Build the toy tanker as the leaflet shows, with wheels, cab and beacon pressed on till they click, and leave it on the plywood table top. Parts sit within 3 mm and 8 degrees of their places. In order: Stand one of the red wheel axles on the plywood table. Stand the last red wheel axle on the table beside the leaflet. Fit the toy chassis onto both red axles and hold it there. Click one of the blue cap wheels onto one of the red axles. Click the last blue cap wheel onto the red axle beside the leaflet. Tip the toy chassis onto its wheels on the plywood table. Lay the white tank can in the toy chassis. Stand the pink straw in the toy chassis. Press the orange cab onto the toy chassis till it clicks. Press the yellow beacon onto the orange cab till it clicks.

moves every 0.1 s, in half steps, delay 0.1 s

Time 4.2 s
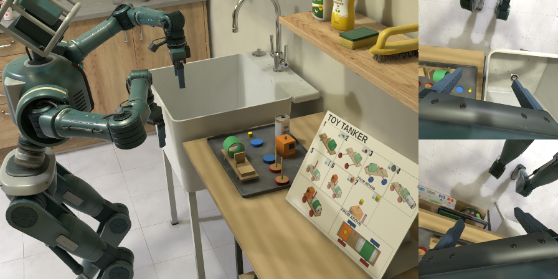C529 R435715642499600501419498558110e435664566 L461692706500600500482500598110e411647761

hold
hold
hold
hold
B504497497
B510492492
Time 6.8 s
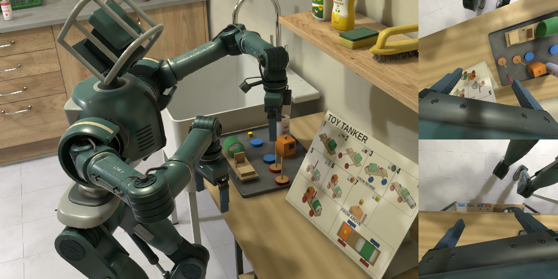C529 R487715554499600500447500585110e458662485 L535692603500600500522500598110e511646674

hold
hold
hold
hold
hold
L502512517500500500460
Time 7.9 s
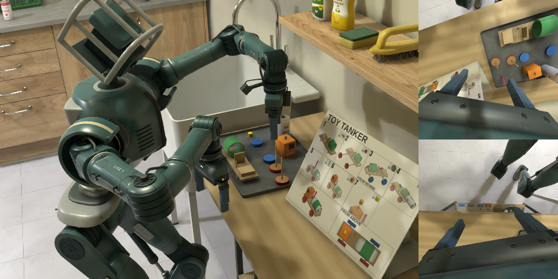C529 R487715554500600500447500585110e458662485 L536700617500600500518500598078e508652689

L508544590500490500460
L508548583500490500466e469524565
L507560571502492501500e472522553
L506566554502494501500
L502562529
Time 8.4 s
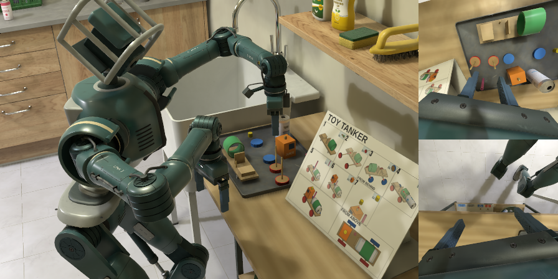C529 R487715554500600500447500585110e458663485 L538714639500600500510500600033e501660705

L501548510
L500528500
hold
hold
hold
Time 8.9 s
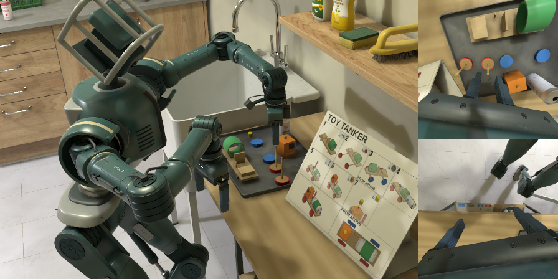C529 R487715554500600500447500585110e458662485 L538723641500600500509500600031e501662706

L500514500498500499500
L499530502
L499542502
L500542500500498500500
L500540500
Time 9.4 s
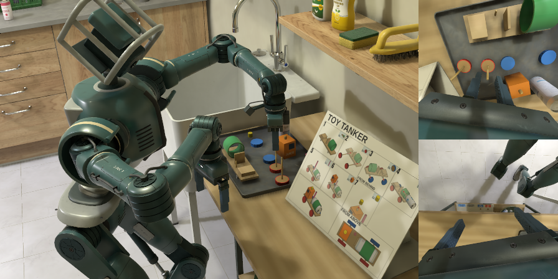C529 R487715554500600500447500585110e458662485 L538729641500600500509500600031e501665706

L500534500
L500520500
hold
hold
L500500500500500500470
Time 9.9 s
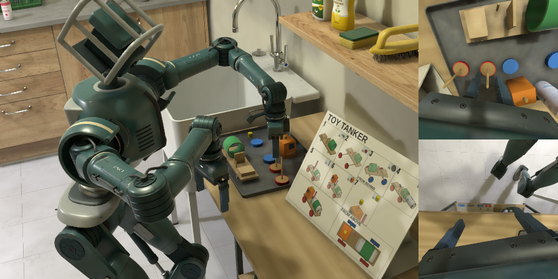C529 R487715554500600500447500585110e458662485 L538735641500600500508500600031e502667706

hold
hold
hold
hold
hold
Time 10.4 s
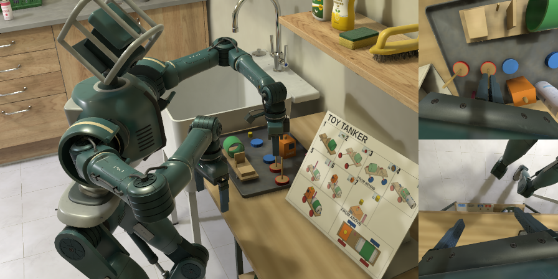C529 R487715554500600500447500585110e458662485 L538735641500600500508500600004e502667706

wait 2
L499478497
L495456493
L481448468
L468452443e518472469
L457466422e527474453
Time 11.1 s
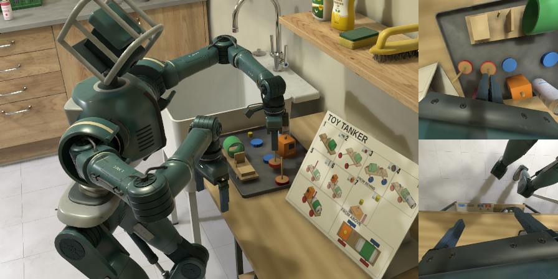C529 R487715554500600500447500585110e458662485 L537728638500600499508501600004e502665705

L453480413e531480442
L451492409e532488436
L451496409e531490430
L449500408e529492426
L450502411e525494420
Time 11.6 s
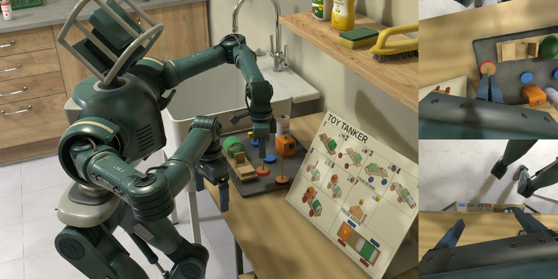C529 R487715554500600500447500585110e458662485 L523723613500600500508500600004e512659685

L450506411500502500500e522496418
L453514413e518502413
L461536427e513514425
L470554444
L483560469
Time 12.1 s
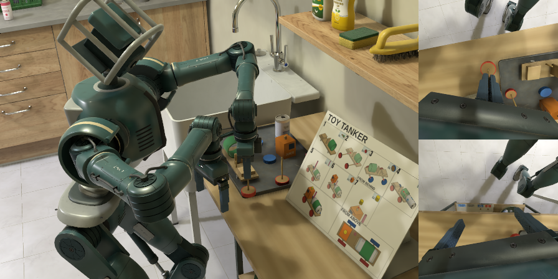C529 R487715554500600500447500585110e458662485 L511728592500600501509499600004e516662664

L494550490497500501500
L500528500
hold
L502504501
hold
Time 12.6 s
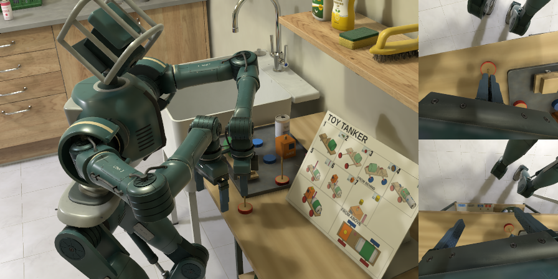C529 R487715554500600500447500585110e458662485 L510736589500600500509500600004e517665662

hold
L500502500
L498500499500500500524
hold
hold
L500498500
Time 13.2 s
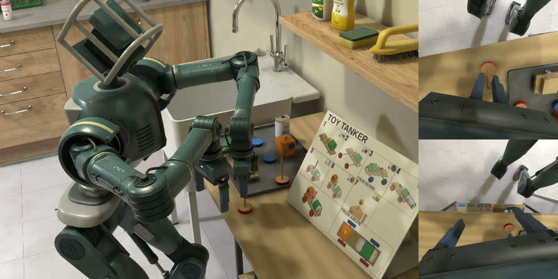C529 R487715554500600500447500585110e458662485 L510736589500600500509500600027e517665662

hold
hold
L500496500
L500476500
L501452503500500500503
L508428509500498500500
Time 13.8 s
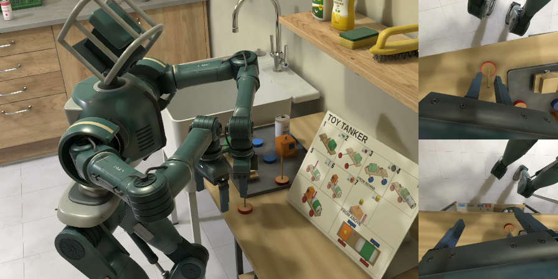C529 R487715554500600500447500585110e458662485 L510733589500600500509500600029e516663663

L519418520500496500500
L539430541500490500500
L557452561500486500500
L569470572500484500500
L572480576500484500500e484492564
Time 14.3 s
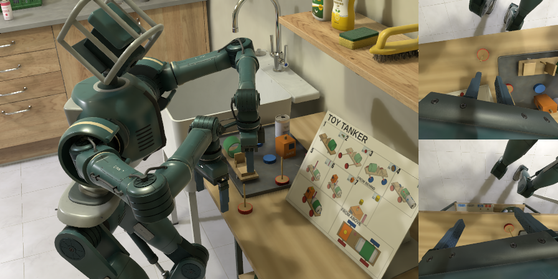C529 R487715554500600500447500585110e458662485 L519716599500600499501501600031e514657676

L573486577502482501500
L572494576502482501500
L567512571500484500500
L559530562501488498500
L537542540501492498500
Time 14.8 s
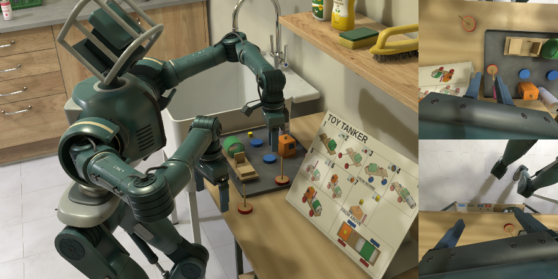C529 R487715554500600500447500585110e458662485 L538715619500600499485501599031e510659689

L516544516
L503530502
hold
L498502499
hold
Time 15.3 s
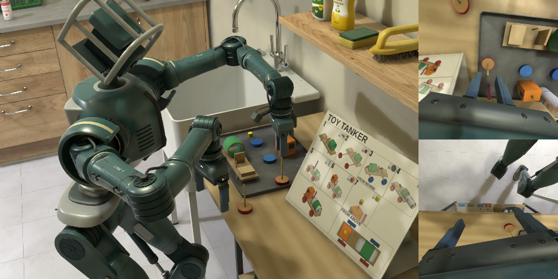C529 R487715554500600500447500585110e458662485 L541723622500600499483501599031e510662690

hold
hold
L501514498
L501530498502498501500
L501542498
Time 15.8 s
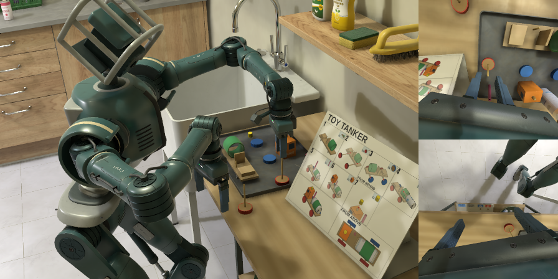C529 R487715554500600500447500585110e458662485 L541725622500600500483500599031e510662690

L503542499
L502540501
L500534500e502506497
L500520500e501502498
L500506500
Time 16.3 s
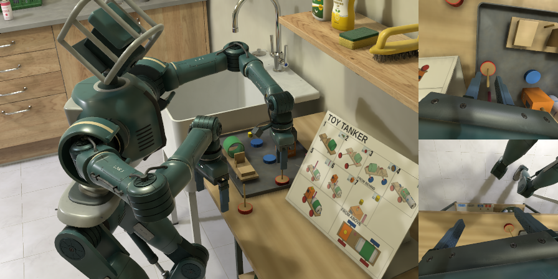C529 R487715554500600500447500585110e458662485 L541735622500600500482500598031e511666689

hold
L500500500499500502469
hold
L500500500500500500500
hold
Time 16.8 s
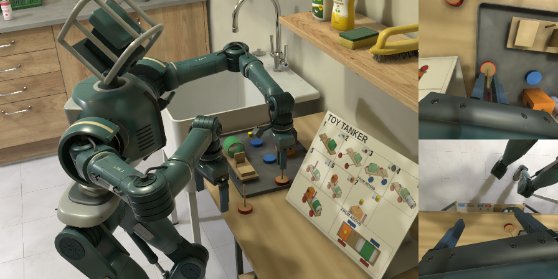C529 R487715554500600500447500585110e458662485 L541735622499600500482500598008e511667689

hold
hold
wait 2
L494480499
L488460493
L481452466504500500500
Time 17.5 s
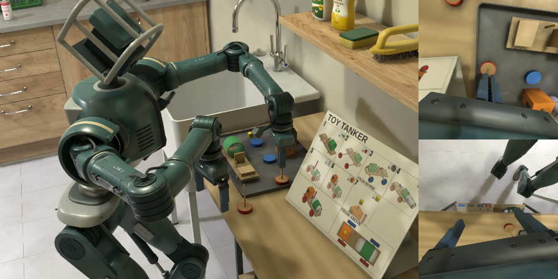C529 R487715554499600500447500585110e458662485 L540732622500600500482500598004e511665689

L474460437508500502500
L481472413510500503500
L489482403508500502500
L493492399
L499498398e508496403
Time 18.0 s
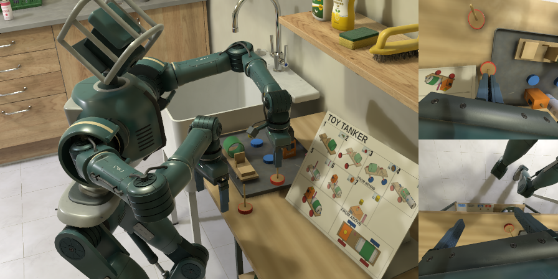C529 R487715554500600500447500585110e458662485 L536724602498600507482493598004e516661667

L500504396494500499500
L502508397490500497500
L503520403490500497500
L504530412492500498500
L503540442494500499500
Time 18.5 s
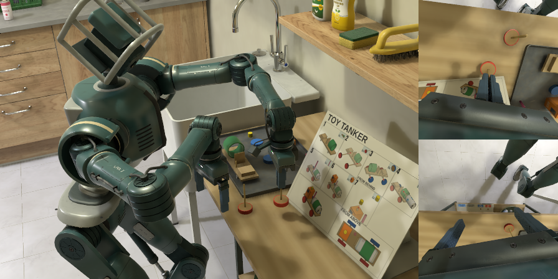C529 R487715554500600500447500585110e458662485 L536727576499600502482498598004e515665644

L502540476
L502528497
hold
hold
hold
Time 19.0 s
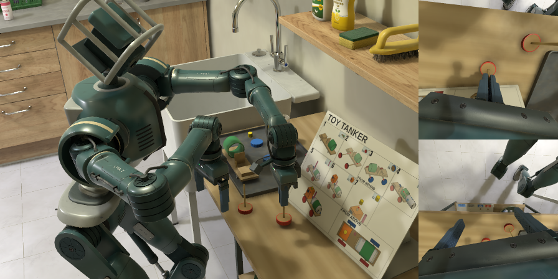C529 R487715554500600500447500585110e458662485 L537734570500600500482500598004e515669641

hold
L500510500
L497520501
L497518501499500502500
hold
hold
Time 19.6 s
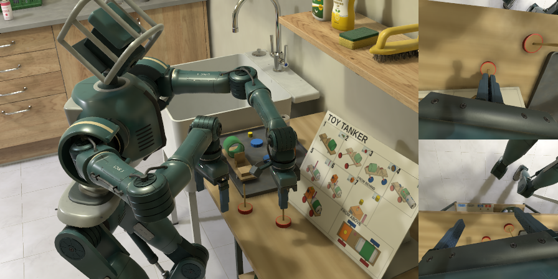C529 R487715554500600500447500585110e458662485 L536736570499600500482500598004e515670641

hold
L500502500
L500500500500500500524
hold
L500498500
hold
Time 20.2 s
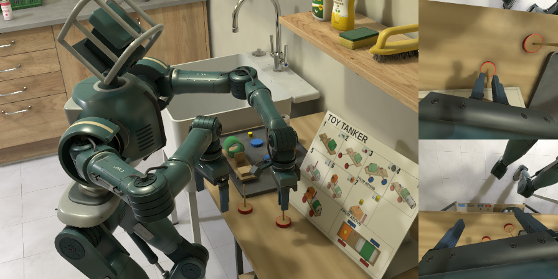C529 R487715554500600500447500585110e458662485 L536736570499600499482500598022e515670641

hold
hold
R501500503500500500460 L500496500
R507504525501502498460 L500476500
R513508549501504494460 L500450504500500500534
R520512578504506489460 L501428519500494500500
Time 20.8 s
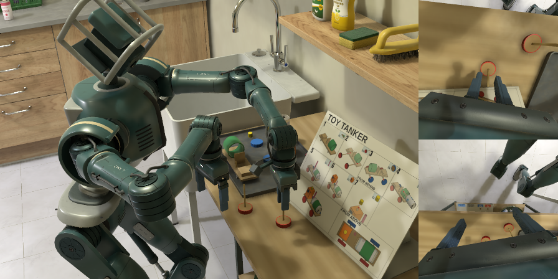C529 R487715556500600500447500585098e460662487 L536734570499600499482500598028e515669642

R525512597506508482466 L500420539500488500500
R528510608508508479500e569492577 L498440571500480500500
R528510611509510477500 L499466598502472501500
R530508612511512476500 L498490612502468501500e499482610
R528508611512512475500 L497498614502466501500e492488611
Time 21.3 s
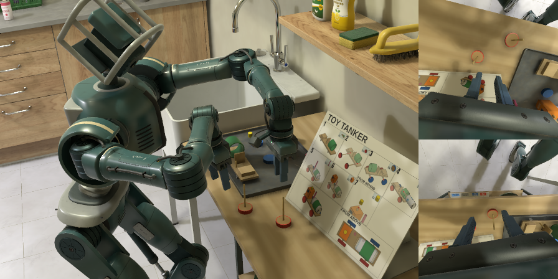C529 R494718581516599504454504589055e477661505 L536718585500600499469501595033e516660657

R530508612512512475500 L497502614500464500500e485490607
R530508612512512475500 L498502612500462500500e478496603
R531512610514510476500 L498502612502462501500
R530516608513510477500 L497502614502464501500
R533526600511508481500 L498500612502470501500
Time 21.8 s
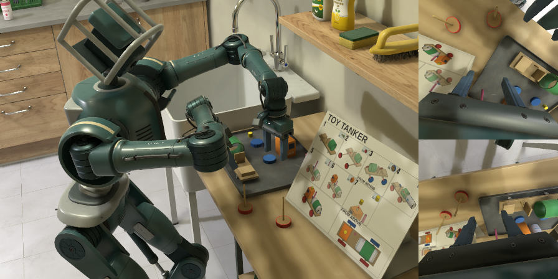C529 R502721611538592512465503594055e489662531 L535718615500600499439500579062e511658686

R531538590510506483500 L499498606503474499500
R527546557507504488500 L499498585503480499500
R519546527504502493500 L499498562500488500500
R513530505 L500498532500494500500
L500498512
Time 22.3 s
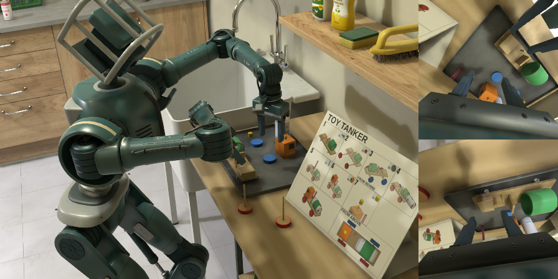C529 R509730630550585515471500596055e491669549 L535718639500600500424500565062e501660706

hold
hold
R506512501500502500500
R512524503500504500500
R515534502500504500500
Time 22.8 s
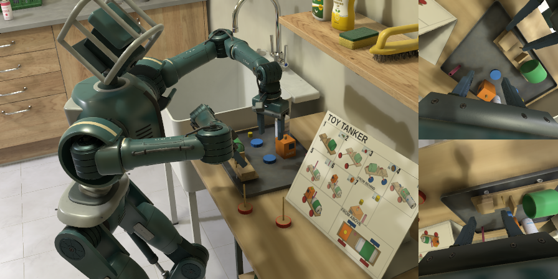C529 R510733630551585515471500596055e491670549 L535718641500600500423500564062e500660707

R515536502
R511534504
R508528502
R503518502
hold
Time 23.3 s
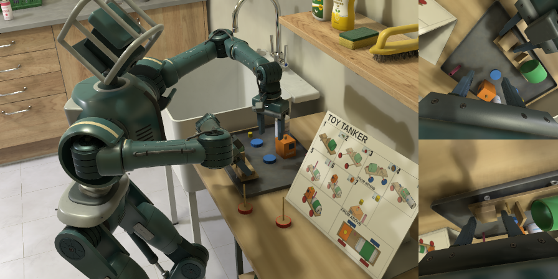C529 R514741631551585514473500596055e491675551 L535718641500600500423500564062e500660707

hold
R501498498500500500473
hold
R500500500
hold
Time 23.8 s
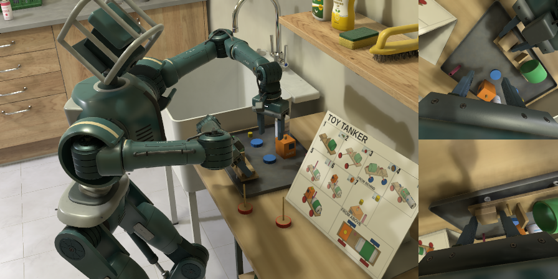C529 R514742631551585514473500596045e491675551 L535718641500600500423500564062e500660707

hold
hold
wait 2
L492500521
L483500546
L475500571e450504554
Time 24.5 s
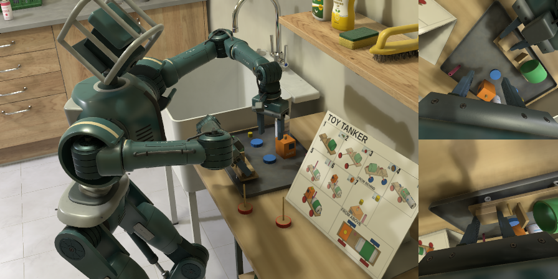C529 R514742631551585514473500596039e491675551 L534718642500600500423500564062e499661708

L470500584
L465500593
R500496500500502500500 L465500597
R501478498504504500500 L465500597
R501456498511510502500 L465500597
